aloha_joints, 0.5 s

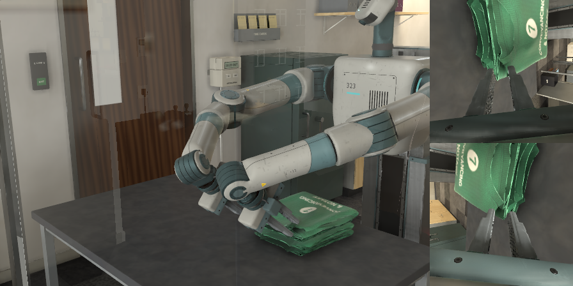R joints 86 5 -110 43 132 -114 -51, 585 -75 99, -77 0 -64, 64 0 -77, 25. L joints 86 4 -110 41 132 -114 -52, 588 76 98, -76 0 -64, -64 0 76, 25. Torso joints 664. Base. Camera 1522 846 610, -64 -73 -23, -75 67 -2
[1.500, 0.073, -1.924, 0.721, 2.307, -1.990, -0.909, 0.19, 1.500, 0.082, -1.913, 0.743, 2.305, -1.989, -0.890, 0.20, 0.664, 0.000, 0.000, 0.000]

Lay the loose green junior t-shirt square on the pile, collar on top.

[1.574, 0.162, -1.904, 0.950, 2.291, -1.864, -0.797, 0.30, 1.578, 0.171, -1.892, 0.978, 2.276, -1.851, -0.785, 0.30, 0.664, 0.000, 0.000, 0.000]
